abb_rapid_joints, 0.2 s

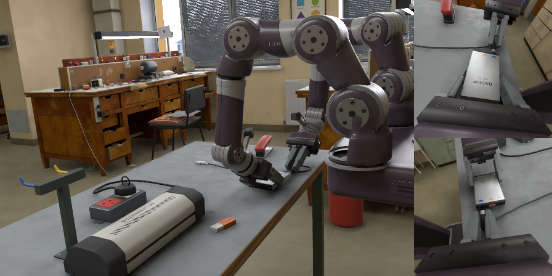R joints 19 15 61 97 -110 -58 -173, 326 -94 845, 5 83 -56, 100 -6 0, 15. L joints 4 27 46 100 -102 -56 -172, 354 29 840, -4 -82 -57, -100 5 0, 75. Torso joints 656. Base. Camera -148 993 1220, 57 -79 -22, -82 -58 -7
T_ROB_R: MoveAbsJ [19.3,15.3,61.2,97.0,-110.0,-57.8,-172.7], vmax, fine, tool0;
T_ROB_R: g_MoveTo 14.9;
T_ROB_L: MoveAbsJ [4.4,27.4,45.7,99.9,-101.9,-56.1,-171.5], vmax, fine, tool0;
T_ROB_L: g_MoveTo 74.7;
Set_torso [656.4];
Set_base [0.0,0.0,0.0];

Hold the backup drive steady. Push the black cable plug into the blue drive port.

T_ROB_R: MoveAbsJ [18.0,15.1,61.6,97.1,-108.5,-57.6,-173.0], vmax, fine, tool0;
T_ROB_R: g_MoveTo 0.0;
T_ROB_L: MoveAbsJ [4.4,27.7,45.7,99.6,-101.9,-56.2,-171.6], vmax, fine, tool0;
T_ROB_L: g_MoveTo 64.2;
